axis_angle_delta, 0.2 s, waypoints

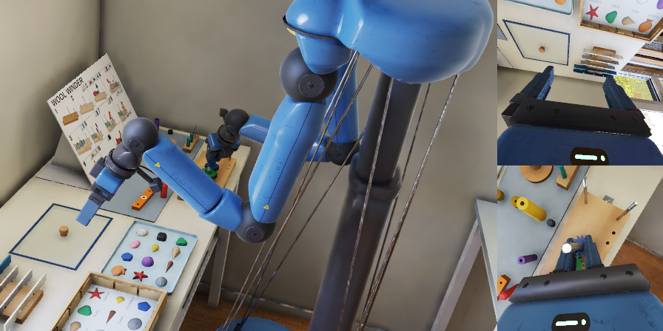R 348 -350 71, 33 -42 -85, -79 -62 0, 21. L 482 285 248, 43 0 -90, 0 100 0, 94. Base. Camera 31 1371 1071, 10 -86 -50, -97 -20 15

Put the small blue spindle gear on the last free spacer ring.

right position: 0.0 0.0 0.0; gripper: 0.0
left position: 0.0 0.0 0.1; rotation: 0.87 0.34 0.35 0.2
base: 0.0 0.0 0.0
